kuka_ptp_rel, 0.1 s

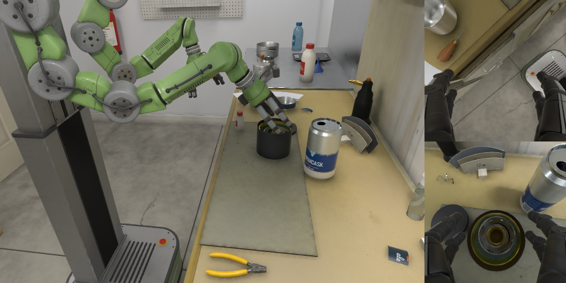R joints -22 3 43 68 146 89 -104, 658 -2 123, 63 11 -77, 16 -99 -1, 103, tips 18 -59 147, 18 60 147, -18 59 147, -18 -60 147. L joints 39 -36 56 102 142 143 139, 369 337 87, 31 -12 -94, -67 -73 -12, 126, tips 18 74 147, 18 -74 147, -18 -74 147, -18 74 147. Torso joints 794. Base. Camera 608 -850 531, -16 85 -50, 99 16 -4

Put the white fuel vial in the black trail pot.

R: PTP_REL {A1 -0.29, A2 0.04, A3 0.54, A4 0.10, A5 -0.54, A6 0.93, A7 -0.21}
R: GRIP(91.4)
R: SET_thumb({thumb_x 0.0, thumb_y 5.0, thumb_z 0.0})
R: SET_index({index_x 0.0, index_y -5.0, index_z 0.0})
R: SET_middle({middle_x 0.0, middle_y -5.9, middle_z -0.2})
R: SET_ring({ring_x 0.0, ring_y 4.9, ring_z 0.0})
